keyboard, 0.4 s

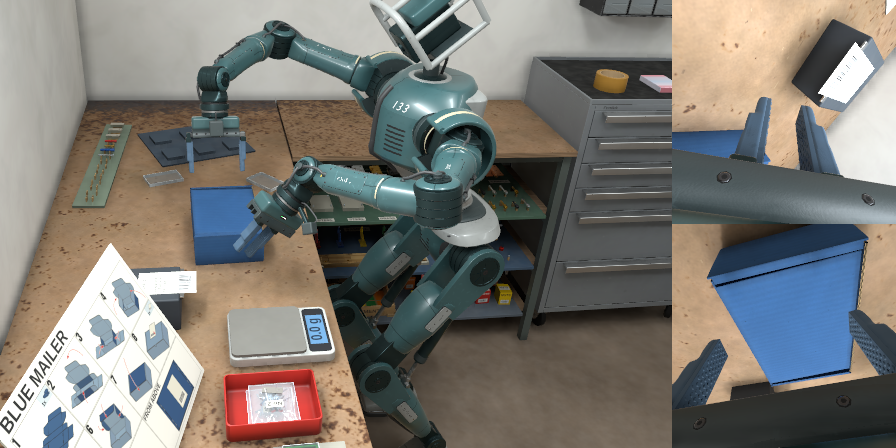R -242 763 1580, 6 95 -30, 98 0 21, 110. L -139 796 1270, -63 75 -20, -63 -64 -45, 24. Base. Camera 913, 3 50 87, 100 -6 0

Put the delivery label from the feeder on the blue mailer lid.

L> a25 f7 s53 k9 e15 j4
